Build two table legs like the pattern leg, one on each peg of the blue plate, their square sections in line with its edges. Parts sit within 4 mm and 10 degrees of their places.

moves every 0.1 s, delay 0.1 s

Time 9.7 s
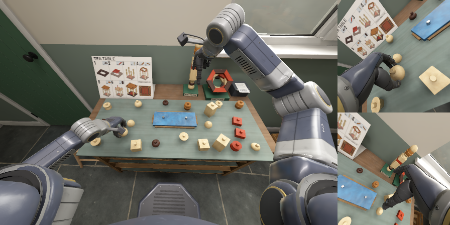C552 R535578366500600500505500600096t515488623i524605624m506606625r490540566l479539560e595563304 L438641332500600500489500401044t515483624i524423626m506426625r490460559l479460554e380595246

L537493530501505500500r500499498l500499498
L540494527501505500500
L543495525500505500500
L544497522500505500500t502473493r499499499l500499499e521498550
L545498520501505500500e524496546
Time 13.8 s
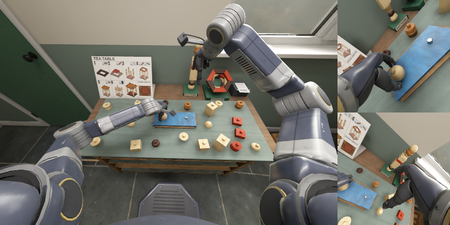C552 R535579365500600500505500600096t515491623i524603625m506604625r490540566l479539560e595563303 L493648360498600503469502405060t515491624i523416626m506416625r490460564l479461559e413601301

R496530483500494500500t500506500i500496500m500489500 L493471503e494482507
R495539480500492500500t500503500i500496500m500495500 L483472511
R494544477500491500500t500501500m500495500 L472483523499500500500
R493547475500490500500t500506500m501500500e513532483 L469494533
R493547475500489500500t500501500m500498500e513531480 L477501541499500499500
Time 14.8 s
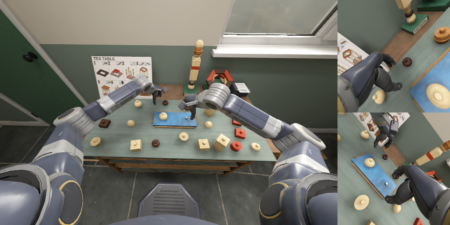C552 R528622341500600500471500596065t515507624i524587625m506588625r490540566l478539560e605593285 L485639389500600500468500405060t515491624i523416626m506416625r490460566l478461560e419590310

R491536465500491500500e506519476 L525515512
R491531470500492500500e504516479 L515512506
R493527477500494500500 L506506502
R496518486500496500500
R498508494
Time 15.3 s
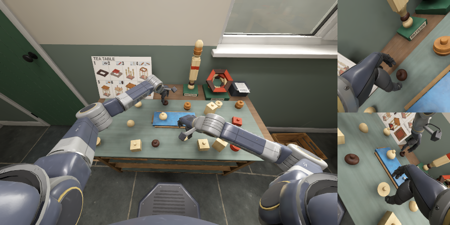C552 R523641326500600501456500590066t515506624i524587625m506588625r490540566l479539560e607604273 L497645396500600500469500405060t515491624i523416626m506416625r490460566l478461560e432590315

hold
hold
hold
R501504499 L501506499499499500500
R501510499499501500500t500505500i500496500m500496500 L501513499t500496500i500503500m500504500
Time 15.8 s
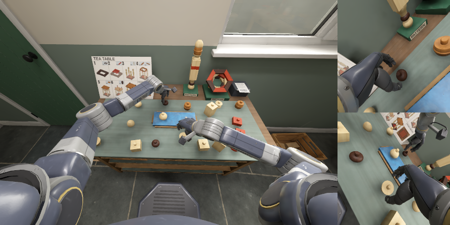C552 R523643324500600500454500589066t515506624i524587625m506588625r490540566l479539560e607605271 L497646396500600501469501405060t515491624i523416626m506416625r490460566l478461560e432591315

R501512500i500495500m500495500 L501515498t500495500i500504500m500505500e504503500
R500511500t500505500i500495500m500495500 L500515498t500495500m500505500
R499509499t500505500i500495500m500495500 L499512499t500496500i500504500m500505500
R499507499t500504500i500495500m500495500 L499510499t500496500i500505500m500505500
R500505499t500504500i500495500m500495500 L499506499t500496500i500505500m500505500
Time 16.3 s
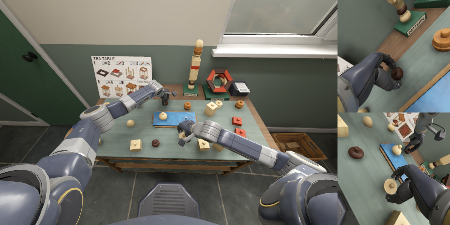C552 R523649324500600499455501589053t515513624i524581625m506581625r490540566l479539560e607607269 L497653396500600500469500405049t515485624i523421626m506422625r490460566l478461560e434593315

R500503499t500504500i500495500m500495500 L500504499t500496500i500506500m500505500
Rt500504500i500495500m500495500 Lt500496500i500506500m500505500
Rt500499500i500501500m500495500 Lt500501500i500506500m500501500
Rt500509499i500496499m500496499r500501499l500500499 Lt501491499i500504499m500504499r500500499l501500499
Rt501519497i499492499m500493498r500500497l501500497 Lt501480496i499507498m500507497r500500497l501500497
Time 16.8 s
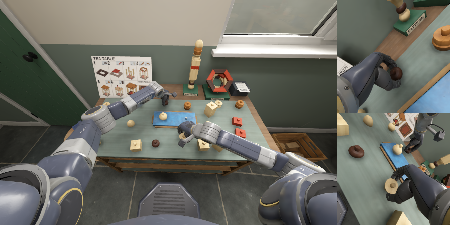C552 R523650324500600499455500589048t515513624i524577626m506575626r490540566l478539560e607607268 L497655396500600500469500405042t515484625i523427626m506427626r490460566l478461559e435593314

Rt502528494i499487498m500490496 Lt502472493i499511497m500511496
Rm500489496r500500497 L499498499m500511496r500500497
Rt502527494i499485497m500487496r500500497l501501497 L499491498t502474493i499514497m500513496r500500497l501499497
Rr500500497 L499482497
Rr500500497 L499475490r500500497
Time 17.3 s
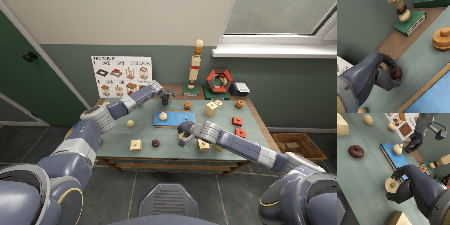C552 R523650324500600499455501589044t515517624i524576625m506575625r490540562l479540556e607607268 L497653396500600500469500405038t515480624i524427625m506428625r490460561l479461555e434593314

Rr500500497l500500498 L498472481r500499497l500500498
L497471470e476494495
Rr500501497l500500498 L497473462t503474493r500499497l500500498e474496492
L496476458e476498491
L496479457e478500490
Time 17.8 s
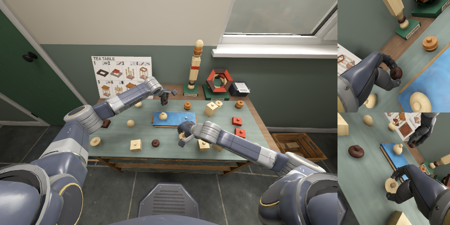C552 R523650324500600499455500589044t515517624i524575625m506575625r490540558l479540553e607607268 L496638382500600500469500405038t515480624i524427625m506428625r490459557l479460552e423591312

Rr499501499l500501499 L497483458499501500500r499499499l500499499e480500490
L497488460e484503490
L498497468e489505491
Rr500502499l500501499 L499505477e493506493
L499506488
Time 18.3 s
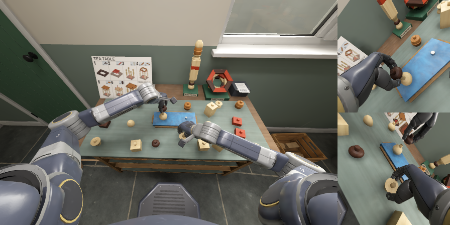C552 R523651325500600499455500589044t515517624i524575625m506575625r490541557l478541551e607607268 L494633362500600500469500405038t515480624i524427625m506428625r490458556l478459551e413592307

hold
hold
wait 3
R500499499
R500499498
hold
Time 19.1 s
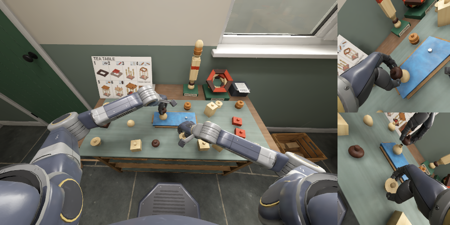C552 R523650324500600499455500589044t515517624i524575625m506575625r490543556l478542551e607607268 L493634360500600499469500405038t515480624i524427625m506428625r490458556l478459551e412593306

hold
hold
L500504499
L499510500
L499512500500500501500
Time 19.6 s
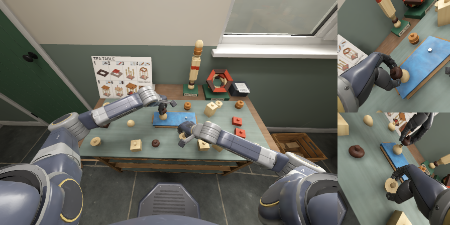C552 R523650324500600499455500589044t515517624i524575625m506575625r490543556l478542551e607607268 L493635360500600499469500405038t515480624i524427625m506428625r490458556l478459551e412593306

L499510500
L500509499
Rt503527494 L500507499t502480496i498511498m500510498r500499499l500499500
L500505499t501493499i499504499m500503499r500499500
Lt500501500i500499500m500499500r500501500l500501500
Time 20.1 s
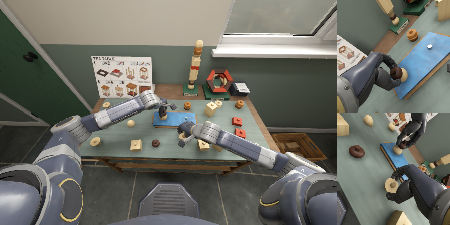C552 R523650324500600499455500589044t515517624i524575625m506575625r490543556l478542551e607607268 L493641361499600499469499405039t516481624i524427625m507428625r490458556l478459551e413596305

Lt500502500i500498500m500498500r500501500l500501500
Lt500503500i500497500m500497500
Lt500504500i500496500m500496500
R500498499 L499498499t500504500i500496500m500495500r500501502l501500502
R499490500 L499490499t500510500i500489500m500488500r500501506l501501503
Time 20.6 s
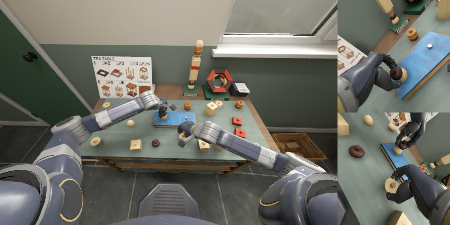C552 R523650324500600499455501589044t516517624i524575625m506575625r490543556l478542551e607607268 L493641361499600499469499405047t516485624i524423625m507424625r490459556l478459551e413597304

R498480501 L498481500r500501505e498489505
R494471506 L491475505l501501505e494485504
R489465512e491485531 L481475512r500500502e489486500
R483462519e485481540 L468484520r500500502l500500504e484490494
R478462524t503526493i498485497m499488497e480479543 L458495526r500500502l500500502e482495489
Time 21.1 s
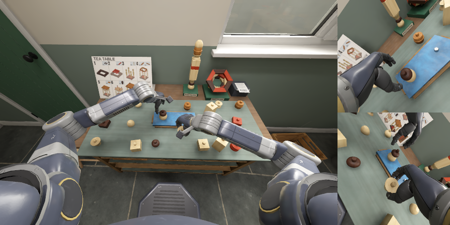C552 R520636329500600499455500589041t516518624i524575625m506574625r490543556l478542551e605603277 L487631365499600500469499405067t516494624i524413625m507413625r490460562l479461557e410591306

R474464527 L455501528r500500502l500500502e483498488
R472468530 L455504528501500499500r500500502e486499489
R470473532 L456507527r500500502e490500491
R469480534 L457509527e494500494
R470490535 L459511526
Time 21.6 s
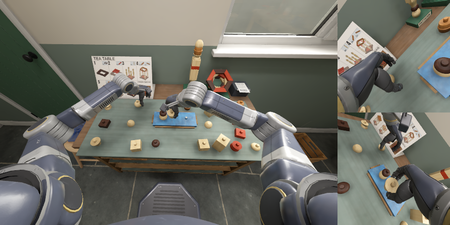C552 R505619346500600499455501589041t517518624i524575625m505573625r490543556l478542551e592591299 L463633381500600500469500405067t516494624i524413625m507413625r490460565l478461560e401590300

R472500533 L462513524
R479510525 L471516517
R487516516t501526494 L481516511
R495512506 L492510505
L499503500
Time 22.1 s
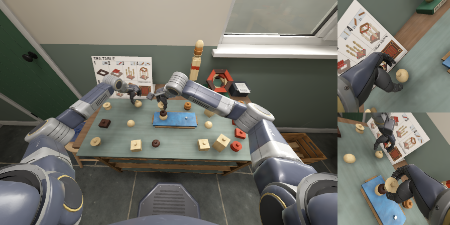C552 R494623360500600499455501589041t516518624i524575625m505573625r490543556l478542551e578588307 L448641392500600500469500405067t516494624i524413625m507413625r490460566l478461560e401592298

R502500499
R502500499501500500500
hold
L501500499500499500500
R502505500500500502500 L502507499
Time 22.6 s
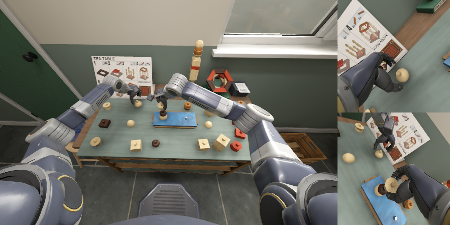C552 R494623360500600500455500589041t516518624i524575625m505573625r490543556l478542551e577588307 L447642392500600500469500405067t516494624i524413625m507413625r490460566l478461560e401592298

R503511501500500504500 L502515499
R504513500 L501518499e504505501
R502513499t501527493m501489497e503505497 L501517500
R500511499 L501514499
R500508499 L500512498
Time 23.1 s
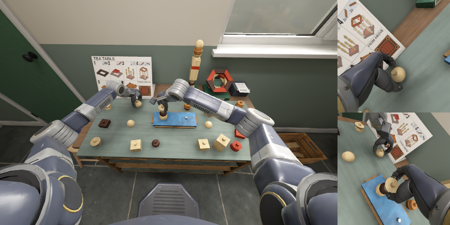C552 R494629360497600500455499589041t515518624i524575625m506573625r490543556l478542551e579592305 L448650392500600500469500405067t516494624i524413625m507413625r490460566l478461560e403595298

R501506499 L500508499
R501503499 L501504499
R501501499 L501501499
hold
L501499499
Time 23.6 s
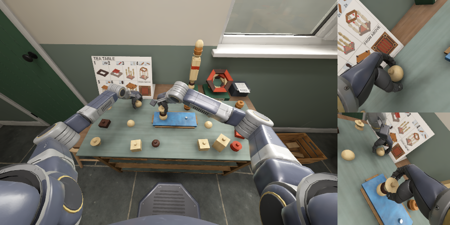C552 R494631360497600500455499589041t515518624i524575625m507573625r490543556l478542551e579593305 L448653392500600500469500405067t516494624i524413625m507413625r490460566l478461560e404597297

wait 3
Rt501514498i499492499m500494499 Lt499491500i500508500m500508500
Rt499500500i500499500m500499500 Lt499488500i500512500m500512500
Rt500498500i500502500m500501500 Lt500488500i500512500m500512500
Rt500498500i500503500m500503500 Lt500489500i500512500m500512500
Rt500497500i500504500m500504500 Lt500498500i500502500m500501500
Rt500493500i500507500m500508500r500499502l500499501 Lt501487498i499505499m499504498r500500498l501500498
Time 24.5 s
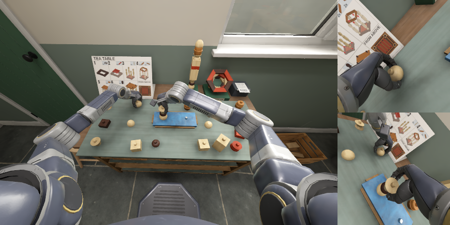C552 R494632360497600500455499589045t515516624i524577625m507575625r490543556l478542551e579593304 L448653392500600500469500405047t515486625i524424626m507424626r490460566l478461560e404597297

Rt500494500r500497503l501497503 Lt502476495i499508498m499508497r500500497
Rr500499505l501498505 Lt502474494i498512497m499511496l501500497
Rt500499500i499501500r500499504 Lt502473494i499515497m500514496r500500497
Rl500500502 Li499516497r500500497l501500497
R501494499t500496500i500505500m500505500r500500502l500501503
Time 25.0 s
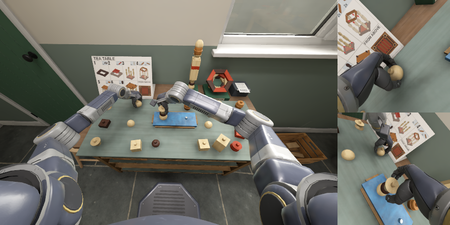C552 R494632360497600500455499589059t515509624i524583625m507583625r490541561l479539555e579593304 L448653392500600500469500405045t515483624i524423625m506424625r490460563l479461557e404597297

R501485499r500500502 Lr500500497l500500498
R506477498i500504500l500500503 L502494499l500500498
R515474497500499500500r500500502 L504485499
R528479491500497500500r500500502e524493492 L514480501500501500500r500499498l500499498
R540490483500496500500r500500502l501500501e535500482 L530482502500502500500
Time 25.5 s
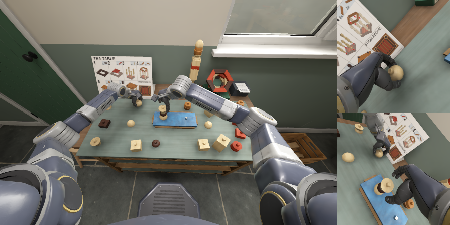C552 R497623360497600500455499589067t514506624i524588625m507588625r490541563l478540559e582590305 L449651392500600500469500405045t515484624i525424625m506424625r490460559l479461554e404596298

R548499477500495500500e541508472 L544486502500503500500
R548503473500495500500r500499501e540511466 L552488502501504501500m500512497r500499499l500499499
R546503472500494499500 L554490500500504501500
R545503471499494499500 L554492498500504500500e527493520
R545504471499494499500 L553493496500504499500i497515497r499499499l500499499e527493518
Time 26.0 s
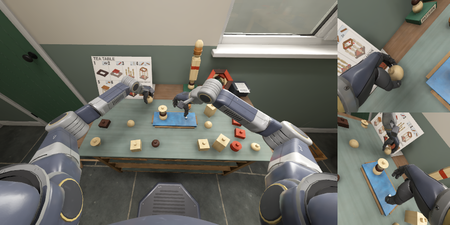C552 R521622348497600500447498584067t514506624i524588625m507588625r490540566l479540559e602594288 L471643393500600500464500407044t515484624i525424625m506425625r490459557l478459552e413592307

R544504470500494499500 L553493493500505500500e528493516
R544504470500494499500 L552494490501505500500
R544504470499494499500 L552495487501505500500
R543505469499495499500e515503447 L551495483500505500500
R543506470500495499500 L549495478500505499500
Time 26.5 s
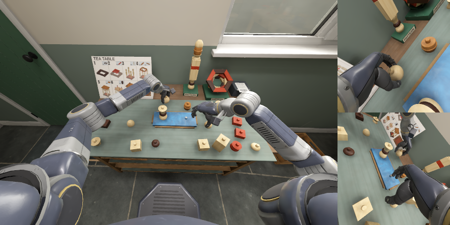C552 R545624331498600500437499578067t514506624i524588625m507588625r490540566l479540559e615599260 L500640388500600500456500410044t515484624i524424625m506425625r490458556l478458551e428589315

R542506470500495499500 L545496473500504499500e521497506
R540507471499495499500 L542496467500504500500
R534508474499496499500 L536497463500504500500
R526510480500497499500 L529501459500504500500
R516509488 L520505461500503500500e504506498
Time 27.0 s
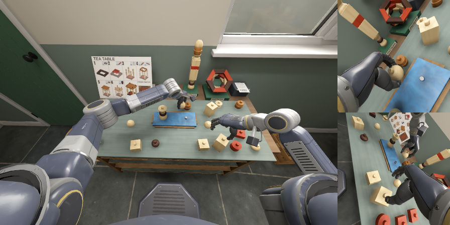C552 R567628315499600500431499572067t514506624i524588625m507588625r490540566l479540559e616601231 L525638372500600500448500414044t515484624i524424625m506425625r490458556l478458551e439588317

R506504495 L511509468500502500500e501506498
L504509480
L501505491500501499500
hold
hold
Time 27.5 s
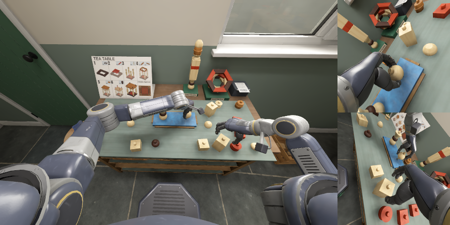C552 R571630312500600500430500571067t514506624i524588625m507588625r490540566l479540559e614602226 L531642358500600501445501416044t515484624i524424625m506425625r490458556l478458551e439592316

L499499499499500500500
hold
R499505499 L498501500
R499513499 L497506501501500499500
R499519499500499500500t501505500i500495500m500495500e495505496 L497511500502500499500
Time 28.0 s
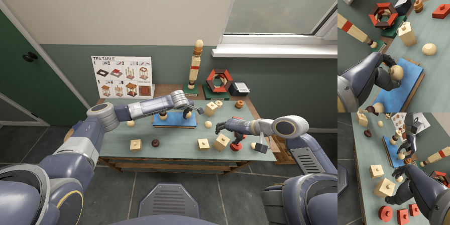C552 R571631312500600500430500571067t514506624i524588625m507588625r490540566l479540559e614603225 L531642358500600500445500416044t515484624i524424625m506425625r490458556l478458551e439592316

R499520499 L498512499
R499518499t500505500i500495500m500495500 L499510499
R499515499t500505500i500495500m500495500 L499508499
R499510499t500504500i500495500m500495500 L499506499t501486498i499508499m500506499
R499506499t500504500i500495500m500495500 L499504499t499500500i500501500m500501500
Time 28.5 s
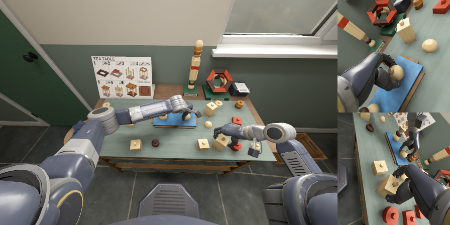C552 R571642312500600500429500571056t515511624i524582625m507582625r490540566l479540559e610607223 L530649359501600501445502416044t515484624i524424625m506425625r490458556l478458551e439595314

R499504499t500504500i500495500m500495500 Lt500502500i500498500m500499500
Rt500504500i500499500m500499500 Lt500502500i500497500m500497500
Rt500505500i500498500m499497500 L499499499t500503500i500496500m500496500
Rt501515498i499493499m499493498r500501498l500500498 Lt500507500i500493500m500493500r500501502l500501501
Rt502524495i499488498m499488496r500500497 Lt501505500i500495500m500494500r501503503l501502505
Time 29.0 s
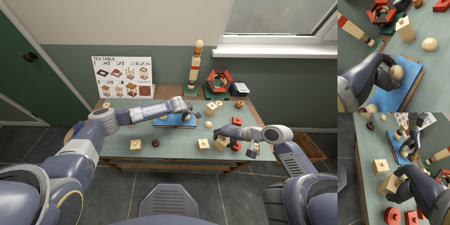C552 R571644312500600500429500571049t515514624i524579625m507579626r490540566l479540559e610608222 L530650359501600501445502416051t514487625i524421625m506422625r490458556l478458551e439596314

Rt502525495i499487498m500487496l501500497 Lr500501506l500501503
Rt502526494i499485497m500486496r500500497 L500495499t501500500l501502506
R499499499i499485498r500500497l501500498 L499487499t500499500r500500504
R499494499500501500500i499486498l500500498 L498477498r500500502
R499484500r500500497l500500498 L496469497r500500502l500500502e496485506
